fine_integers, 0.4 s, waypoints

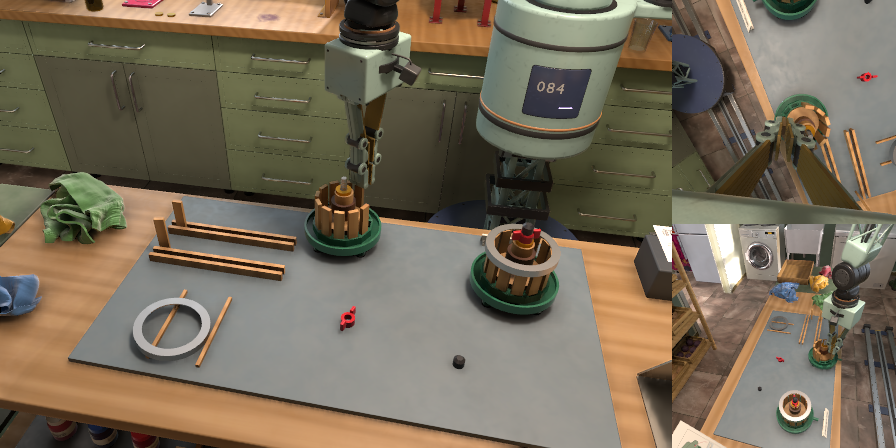R 532 -381 136, 0 0 -100, 87 -50 0, 6. Camera 1368 -293 687, -77 -12 -62, -17 99 1
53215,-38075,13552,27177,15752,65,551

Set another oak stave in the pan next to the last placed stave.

53160,-38058,12200,27148,15857,70,0
